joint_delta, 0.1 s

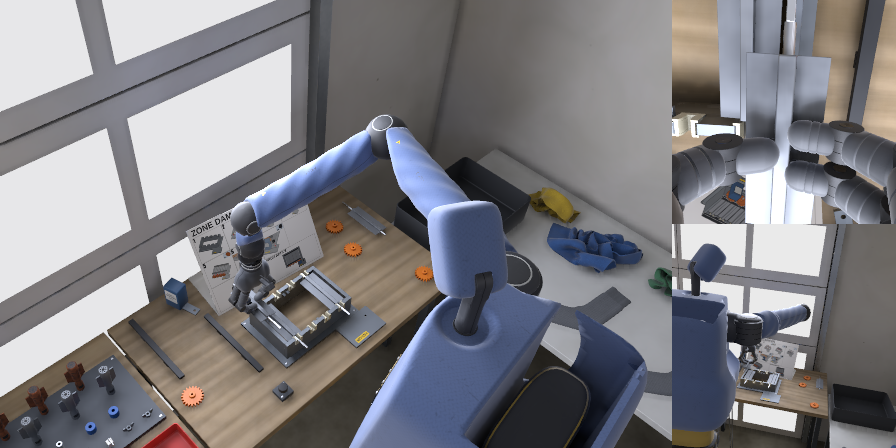R joints 90 31 -111 101 -70 -5 75, 735 -132 126, 1 -1 -100, 9 100 -1, 4, tips 0 -15 160, 15 12 161, -15 12 161. Torso joints 900. Base. Camera -164 689 1736, 42 -55 -72, -76 -64 5

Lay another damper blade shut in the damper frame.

R502548489558503483507496t500509495i500493497m500494497 B500500500
